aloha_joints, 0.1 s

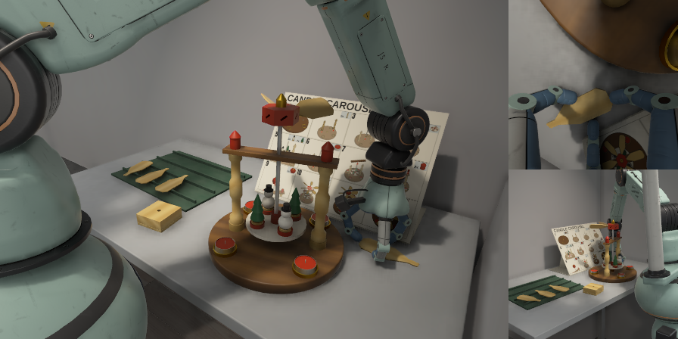R joints 35 49 92 8 33 -63, 423 -315 1, 0 0 -100, 93 38 0, 51, tips 0 -33 134, 29 17 134, -29 17 134. Torso joints 279. Base. Camera -150 -400 399, 77 50 -40, 55 -84 1
[0.603, 0.863, 1.605, 0.134, 0.570, -1.101, 0.36, 0.000, -0.033, 0.134, 0.029, 0.017, 0.134, -0.029, 0.017, 0.134, 0.279, 0.000, 0.000, 0.000]

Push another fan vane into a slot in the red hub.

[0.602, 0.867, 1.603, 0.132, 0.570, -1.099, 0.34, 0.000, -0.031, 0.134, 0.027, 0.015, 0.134, -0.027, 0.015, 0.133, 0.279, 0.000, 0.000, 0.000]
